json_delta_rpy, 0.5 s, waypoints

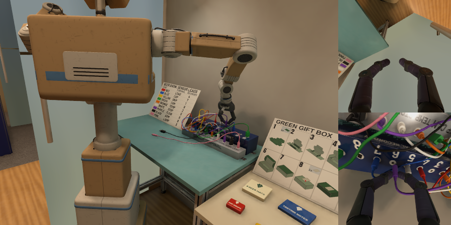R 265 -616 971, 32 -22 -92, 58 81 1, 6, tips 0 -10 146, 0 12 147. L 341 199 1130, 33 10 -94, -27 96 1, 20, tips 0 18 146, 0 -18 147. Base. Camera -833 -297 1352, 96 2 -29, 3 -100 3

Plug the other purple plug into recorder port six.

{"right": {"position": {"x": -4.3, "y": -2.0, "z": 0.7}, "rotation": {"roll": -5.3, "pitch": -6.3, "yaw": -6.6}, "grip": 0.00, "thumb": {"thumb_x": 0.0, "thumb_y": 15.7, "thumb_z": -7.7}, "index": {"index_x": 0.0, "index_y": -24.9, "index_z": -12.9}}, "left": {"position": {"x": 0.2, "y": 0.0, "z": 0.0}, "thumb": {"thumb_x": 0.0, "thumb_y": 0.8, "thumb_z": 0.1}, "index": {"index_x": 0.0, "index_y": -0.4, "index_z": -0.7}}}
